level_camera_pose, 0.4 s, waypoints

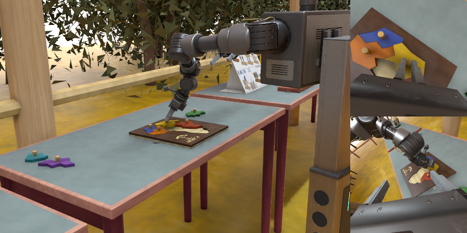R 220 232 1906, -63 47 -62, -60 22 77, 110. L -50 505 1840, -52 85 11, 23 1 97, 16. Base. Camera 558, -1 26 97, 100 2 0
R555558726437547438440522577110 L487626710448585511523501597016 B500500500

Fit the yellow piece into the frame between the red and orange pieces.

L487628710448585512523501597000
